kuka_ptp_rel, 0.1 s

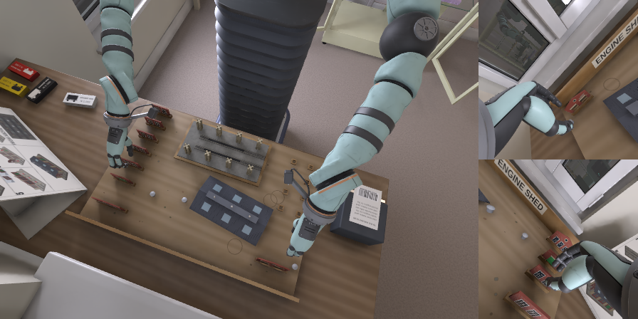R joints 38 29 -45 58 34 -45 53, 590 -235 80, 7 0 -100, 100 0 7, 22, tips 13 22 105, 18 57 105, 4 57 105. L joints 61 29 -66 35 70 -40 37, 662 253 148, 0 0 -100, -100 0 0, 20, tips 13 -17 104, 13 -62 106, 6 -36 62. Torso joints 385. Base. Camera 770 132 758, -39 -9 -92, -33 94 4

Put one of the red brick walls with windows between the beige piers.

R: PTP_REL {A1 0.03, A2 -0.30, A3 -0.13, A4 -0.75, A5 -0.28, A6 0.65, A7 -0.19}
R: GRIP(19.9)
R: SET_thumb({thumb_x 0.0, thumb_y 2.5, thumb_z 0.0})
R: SET_index({index_x 0.0, index_y -2.5, index_z 0.0})
R: SET_middle({middle_x 0.0, middle_y -2.4, middle_z 0.0})
L: GRIP(20.8)
